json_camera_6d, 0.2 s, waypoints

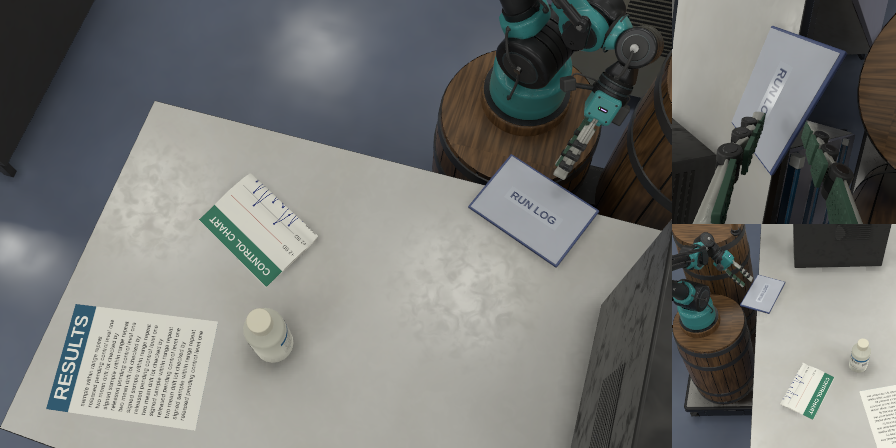R 447 -117 1503, -38 79 49, 31 -39 87, 46. Camera 1441, -8 -38 -92
{"arm": {"position": [0.447, -0.117, 1.503], "rotation": [-0.872, -0.481, 0.092, 0.306, -0.388, 0.869], "gripper": 0.046}}

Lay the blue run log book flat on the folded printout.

{"arm": {"position": [0.450, -0.120, 1.517], "rotation": [-0.779, -0.558, 0.286, 0.499, -0.276, 0.821], "gripper": 0.042}}
